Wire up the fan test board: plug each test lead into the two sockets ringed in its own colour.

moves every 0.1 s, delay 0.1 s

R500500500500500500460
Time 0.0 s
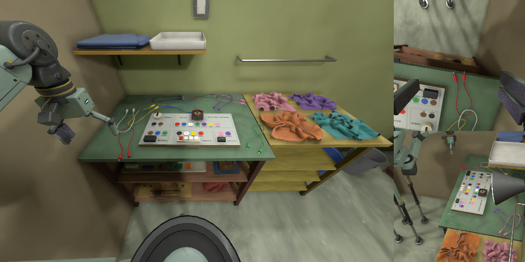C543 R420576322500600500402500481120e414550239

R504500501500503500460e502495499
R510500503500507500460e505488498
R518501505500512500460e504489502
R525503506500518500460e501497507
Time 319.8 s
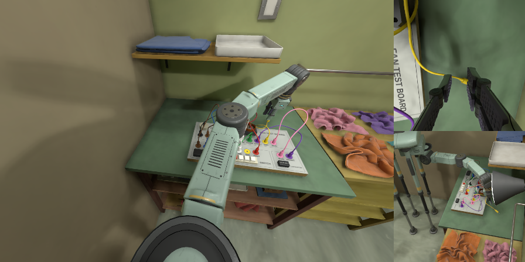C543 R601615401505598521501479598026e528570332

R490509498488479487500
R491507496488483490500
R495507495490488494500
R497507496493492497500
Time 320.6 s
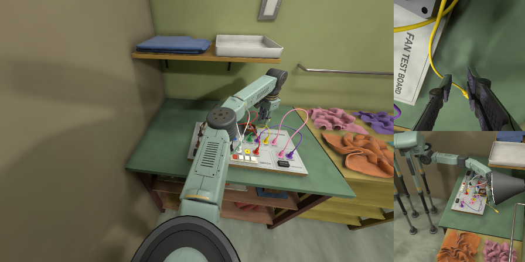C543 R597619399517598506470500595026e522575335

hold
B499497502
B496493505
B493487508
B490482512
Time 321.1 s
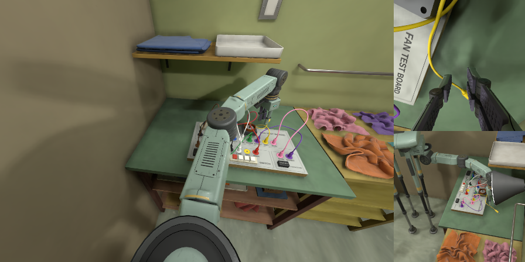C543 R597619399517598506470500595026e522575335

B488476515
B486471518
B484467521
B482464523
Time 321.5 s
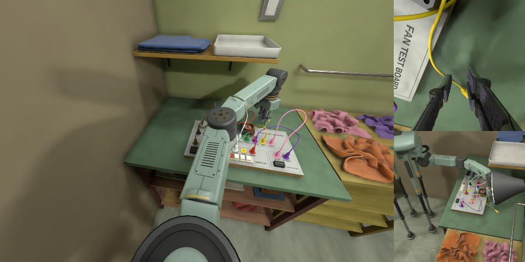C543 R597619399517598506470500595026e521575335

B480460525
B479458527
B478455529
B479456528
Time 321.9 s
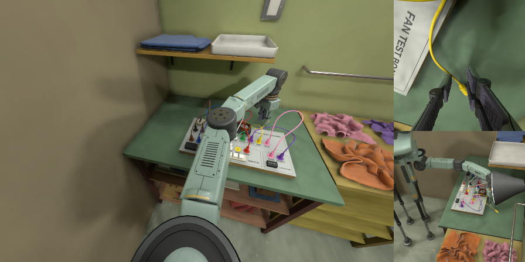C543 R597619399516598506470499595026e521575335

B478454529
B478454529
B479456528
B479458527
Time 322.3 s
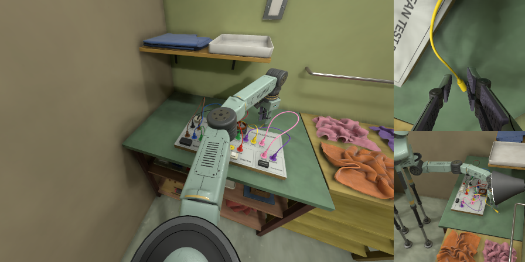C543 R597619399517598506470500595026e521575335

B481461525
B482464524
B483466522
B485471518
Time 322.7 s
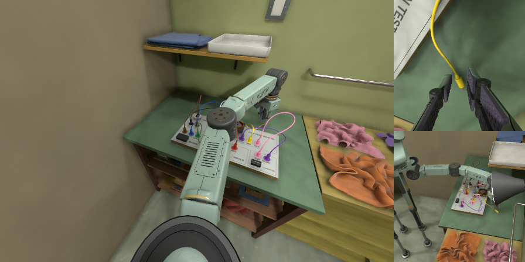C543 R597619399516598506470499595026e521575335

B488476515
B490480513
B493486510
B495491506
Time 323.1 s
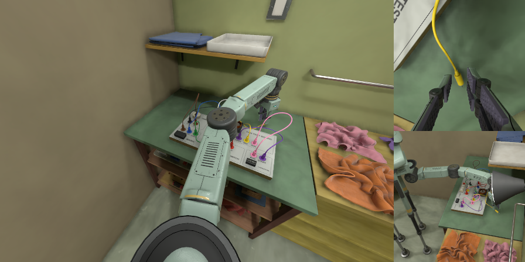C543 R597619399517598506470500595026e522575335

hold
hold
hold
hold
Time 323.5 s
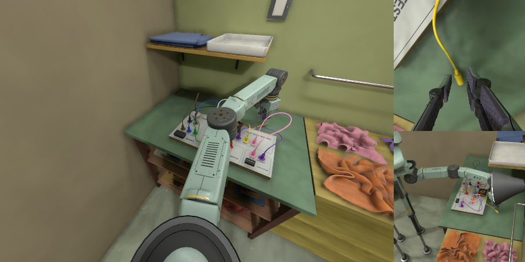C543 R597619399517598506470499595026e522575335

hold
R501502500499496502497
R502505499498493505500
R503510498498491506500
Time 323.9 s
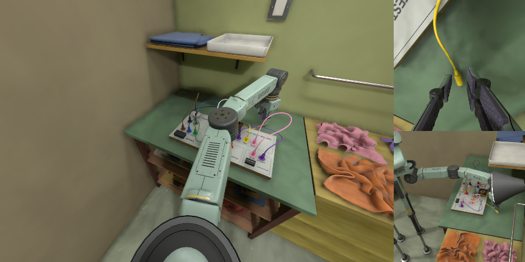C543 R597620399515599505467500594023e523574334

R502512499498492505500
R500513500498495503500
R500511500
R500507500
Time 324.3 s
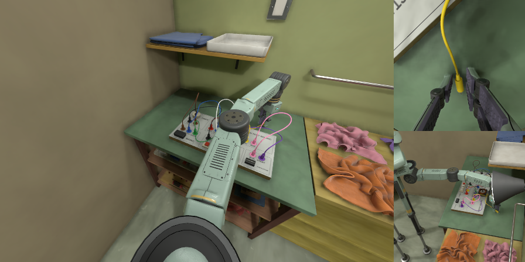C543 R597624399508600503458500591023e531575332

hold
hold
hold
R500500500500500500489
hold
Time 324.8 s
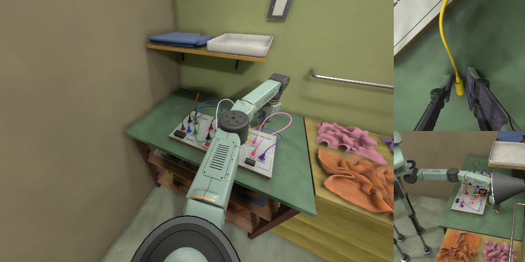C543 R598626399508600503458500591023e531576332

hold
hold
R500499500500500500497
hold
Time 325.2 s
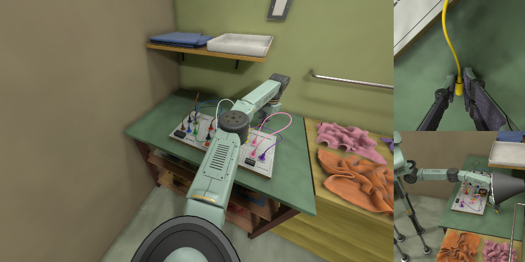C543 R598626399508600503458500591013e531576332

R500495500501500501500
R499488499503502501496
R496481497507507501509
R492477497511513500500
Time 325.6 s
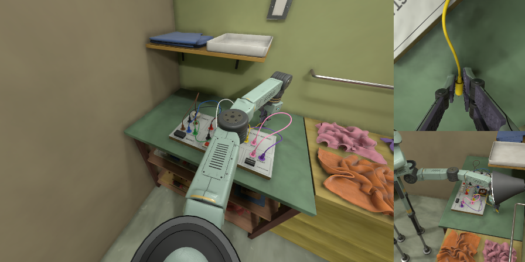C543 R597622399507600506460497592012e530575332

R489476497515519499500
R487475496518524499500
R484473494519528501500
R482470492518531504500
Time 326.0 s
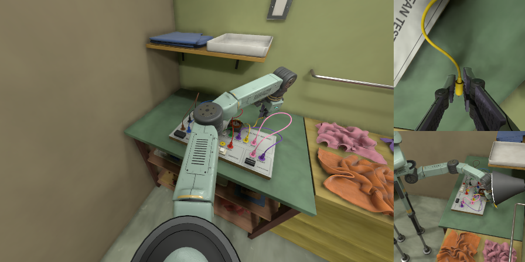C543 R592611397513595529493471596013e505570337

R481467490516532507500
R478466489515532510500
R478468486514532511500
R477470483512532513500
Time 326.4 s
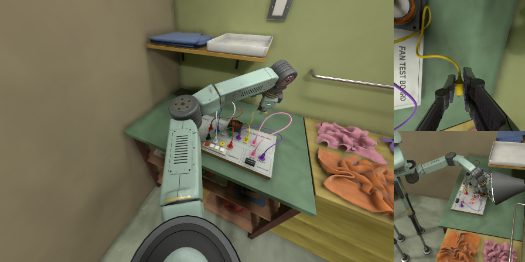C543 R584599393518589542534454582013e492565336

R476471479511532515500
R476473475510531517500
R475476471510531517500
R473481467510531517500
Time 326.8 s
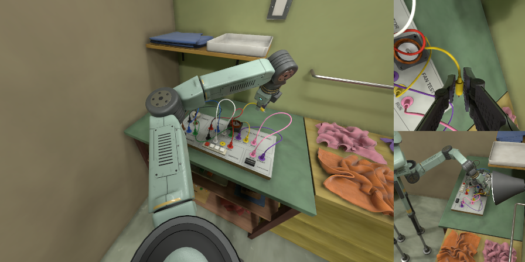C543 R574587384520586548575455549013e479557332

R471488464510531517500e464493486
R469494460511531517500
R467498458511529517500
R462499456511529517500
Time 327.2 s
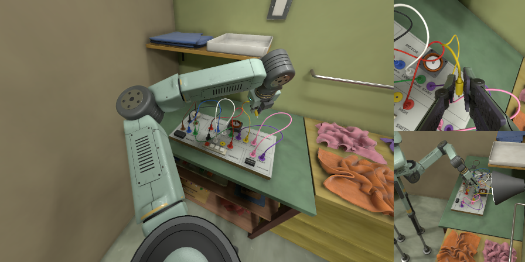C543 R560582366522582553597475499013e459553324

R457504459510526515500
R453512466509521512500
R451523478508517509500
R454533492507515506500
